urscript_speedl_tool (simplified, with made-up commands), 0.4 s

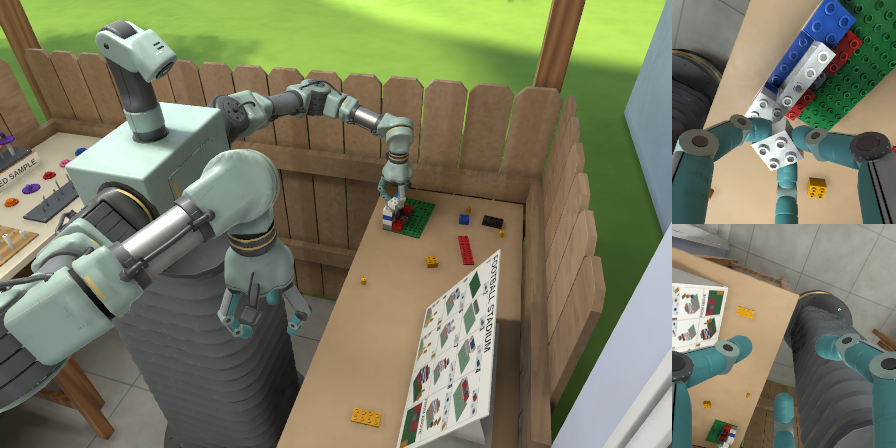R -122 533 435, 0 100 0, -88 0 47, 60, tips 0 -38 146, 33 19 147, -33 19 146. L 149 895 1186, -2 100 -4, 75 4 66, 25, tips 0 16 143, 20 -8 145, -21 -9 145. Base. Camera 1014, -3 64 77, 100 5 0

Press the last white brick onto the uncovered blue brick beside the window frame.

right: speedl(in_tool([-0.002, 0.000, 0.000, 0.00, 0.00, 0.00]), a=5)
right: rq_move(147)
right: set_thumb([0.000, 0.000, 0.000])
right: set_index([0.000, 0.000, 0.000])
right: set_middle([0.000, 0.000, 0.000])
left: speedl(in_tool([0.100, 0.175, 0.011, 0.01, 0.00, -0.75]), a=5)
left: rq_move(238)
left: set_thumb([0.000, 0.000, 0.000])
left: set_index([0.000, 0.000, 0.000])
left: set_middle([0.000, 0.000, 0.000])
set_base([0.000, 0.000, 0.000])
